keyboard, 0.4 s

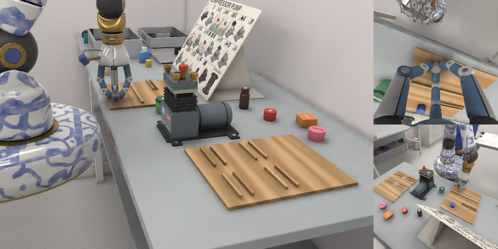R -193 379 1067, 1 100 0, -17 0 99, 16, tips 0 -15 146, 14 8 146, -14 7 146. Base. Camera 406, 1 40 92, 100 -3 0

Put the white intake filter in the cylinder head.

> r15 s1 x14
